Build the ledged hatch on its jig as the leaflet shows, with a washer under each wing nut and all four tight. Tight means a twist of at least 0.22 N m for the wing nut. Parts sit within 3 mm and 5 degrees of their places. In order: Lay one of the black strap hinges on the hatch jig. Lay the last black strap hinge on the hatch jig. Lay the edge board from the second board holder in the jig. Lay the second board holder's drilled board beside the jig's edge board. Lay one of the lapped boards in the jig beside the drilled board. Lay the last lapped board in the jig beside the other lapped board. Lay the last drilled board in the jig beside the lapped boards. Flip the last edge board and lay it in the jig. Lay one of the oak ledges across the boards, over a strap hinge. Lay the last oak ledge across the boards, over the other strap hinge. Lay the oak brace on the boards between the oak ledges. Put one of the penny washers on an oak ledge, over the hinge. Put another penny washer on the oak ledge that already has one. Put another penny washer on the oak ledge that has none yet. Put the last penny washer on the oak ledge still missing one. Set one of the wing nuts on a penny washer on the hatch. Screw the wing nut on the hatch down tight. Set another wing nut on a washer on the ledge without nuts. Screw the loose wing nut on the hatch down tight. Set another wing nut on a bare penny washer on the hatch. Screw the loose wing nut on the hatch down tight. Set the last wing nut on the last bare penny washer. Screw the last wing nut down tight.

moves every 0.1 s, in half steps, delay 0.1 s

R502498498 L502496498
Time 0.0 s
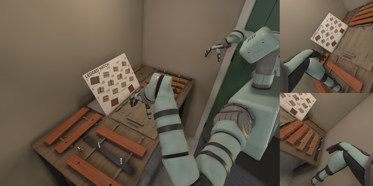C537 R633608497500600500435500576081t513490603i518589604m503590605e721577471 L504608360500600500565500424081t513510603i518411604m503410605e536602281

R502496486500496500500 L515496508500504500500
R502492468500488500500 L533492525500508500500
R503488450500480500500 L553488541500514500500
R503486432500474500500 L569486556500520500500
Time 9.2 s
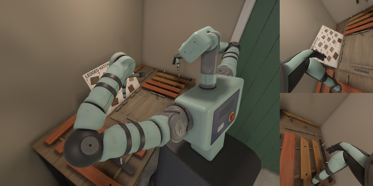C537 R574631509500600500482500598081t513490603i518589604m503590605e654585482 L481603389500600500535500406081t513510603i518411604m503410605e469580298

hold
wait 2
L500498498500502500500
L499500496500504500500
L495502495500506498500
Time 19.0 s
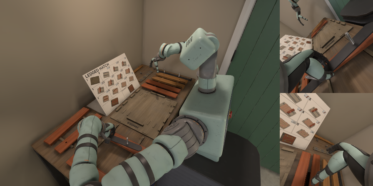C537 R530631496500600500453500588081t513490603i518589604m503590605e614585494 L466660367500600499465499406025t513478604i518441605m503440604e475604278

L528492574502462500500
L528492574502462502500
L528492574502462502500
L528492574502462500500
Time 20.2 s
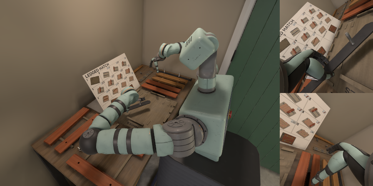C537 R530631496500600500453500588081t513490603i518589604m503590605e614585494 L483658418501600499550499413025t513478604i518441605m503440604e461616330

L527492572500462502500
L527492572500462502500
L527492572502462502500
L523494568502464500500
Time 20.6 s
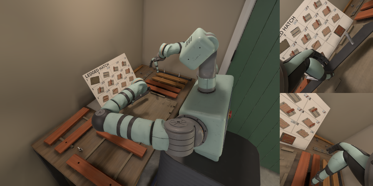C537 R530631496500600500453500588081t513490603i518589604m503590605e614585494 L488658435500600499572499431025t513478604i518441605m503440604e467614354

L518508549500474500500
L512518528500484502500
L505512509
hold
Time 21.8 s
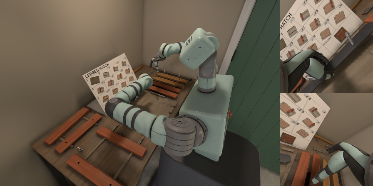C537 R530631496500600500453500588081t513490603i518589604m503590605e614585494 L492661447500600499585500448025t513478604i518441605m503440604e476614369

hold
hold
L503514496
L503532494
L501536496502500500500
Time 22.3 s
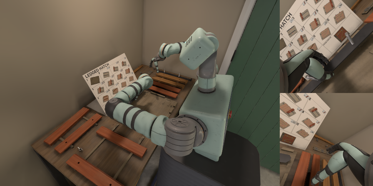C537 R530631496500600500453500588081t513490603i518589604m503590605e614585494 L492663447500600499585500448025t513478604i518441605m503440604e476615369

L501532496
L503524496
L503518496t501484496i499511497m500505499
L501508496t500495499i500504499m500502500
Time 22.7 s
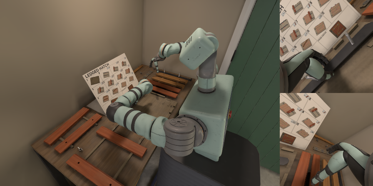C537 R530631496500600500453500588081t513490603i518589604m503590605e614585494 L493671446500600500585500448025t513478604i518441605m503440604e477620368

Lt500501500i500499500m500499500
Lt500501500
Lt500501500i500498500m500498500
Lt500502500i500497500m500497500
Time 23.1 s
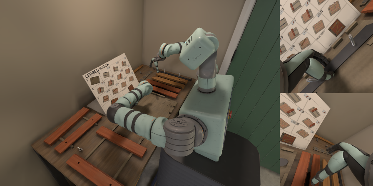C537 R530631496500600500453500588081t513490603i518589604m503590605e614585494 L492673446500600500585500448027t513480604i518440605m503440605e477621368

Lt500505500i500496500m500496500
Lt500505500m500498500
hold
hold
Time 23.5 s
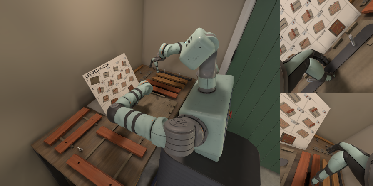C537 R530631496500600500453500588081t513490603i518589604m503590605e614585494 L492672446500600500585500448034t513483604i518436605m503436605e477621368

L503498496
L507498495
L509496493
L511496491
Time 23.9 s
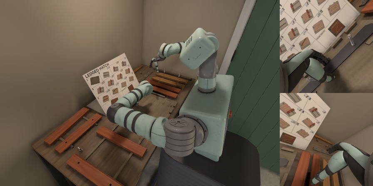C537 R530631496500600500453500588081t513490603i518589604m503590605e614585494 L493673446500600500585500448036t512485604i518436605m503436605e477621368

L512496489
L512496489
L509496493m500501500
L498496500
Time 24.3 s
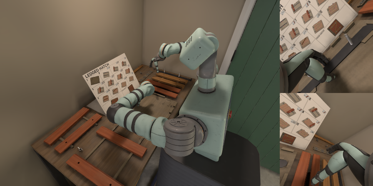C537 R530631496500600500453500588081t513490603i518589604m503590605e614585494 L495673445500600500585500448037t512485604i518435605m503435605e477621368

L487498506i500501500
L489498505
hold
hold
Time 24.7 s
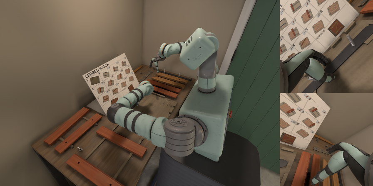C537 R530631496500600500453500588081t513490603i518589604m503590605e614585494 L494673446500600500585500448037t512485604i518436605m503436605e477621368

hold
Rm500499500
Ri498500500m500487500
Ri497500500m500460488
Ri496500500m501453471
Ri497500500m502463460 L500496498
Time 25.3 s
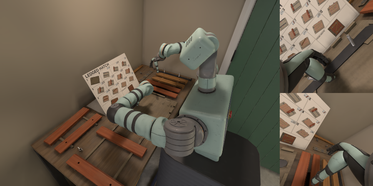C537 R530631496500600500453500588079t513490603i516589604m503574604e614585494 L494673446500600500585500448037t512485604i518436605m503436605e477621368

Ri498500500m502484468
hold
hold
hold
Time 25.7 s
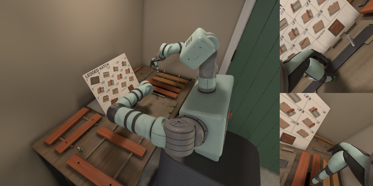C537 R530631496500600500453500588061t513489603i513589604m505537564e614585494 L494672446500600500585500448037t512485604i518436605m503436605e477621368

R520506515500510500500 L501470496t500506500i500494500m500494500
R542518532500520500500t500502501i500497501 L497442492t500511500i500489500m500488500
R560526546500528500500t500508501i500492501 L487424480500498498500t500516500i500484500m500484500
R571530558502532500500t500510498i500489496 L473418464498498498500
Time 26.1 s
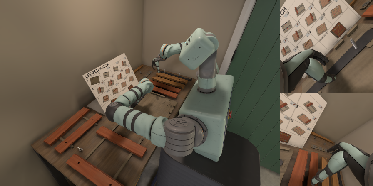C537 R534633500500600499459501591060t513490603i513588604m505537563e618584493 L493667445500600500585500448046t512490604i518431605m503431605e476618367

R575532560502536500500t500512494i500488491 L453436443497496496500
R575534560500536500500i500488487 L439464427497496494500
R574534562500536498500i500490490 L432486418497496494500
R576534563502536498500t497498492i500495495 L430498418495494495500
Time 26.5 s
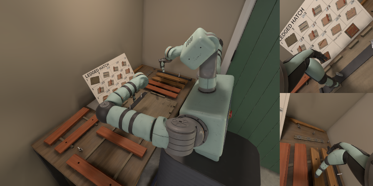C537 R550641514499600499485501599035t516507603i513572597m505537563e628581488 L484654434503600499586497450070t512502604i518419605m503420605e467610356

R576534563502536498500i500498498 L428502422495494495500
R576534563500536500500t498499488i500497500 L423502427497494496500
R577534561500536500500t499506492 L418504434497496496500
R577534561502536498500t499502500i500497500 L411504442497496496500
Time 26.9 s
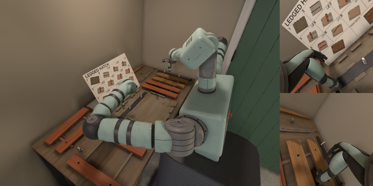C537 R567650528499600499513501599032t513507596i513566591m505537563e632578485 L468654417507600497588493453070t512502604i518419605m503420605e461610336

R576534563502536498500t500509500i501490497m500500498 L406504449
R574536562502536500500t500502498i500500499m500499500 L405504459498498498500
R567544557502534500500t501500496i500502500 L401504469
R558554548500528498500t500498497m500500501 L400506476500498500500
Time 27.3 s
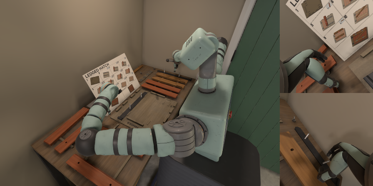C537 R582657541500600500536501593023t513513594i514560590m505537562e632580485 L450655407510599496589489455070t512502604i518419605m503420605e460611322

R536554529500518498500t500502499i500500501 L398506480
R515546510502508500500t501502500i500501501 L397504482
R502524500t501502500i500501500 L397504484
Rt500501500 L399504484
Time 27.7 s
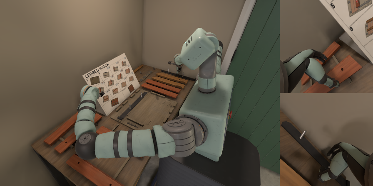C537 R593670551500600500553500585023t513514591i514563591m505537563e629585489 L424657402511599495589488456070t512502604i518419605m503420605e460613321

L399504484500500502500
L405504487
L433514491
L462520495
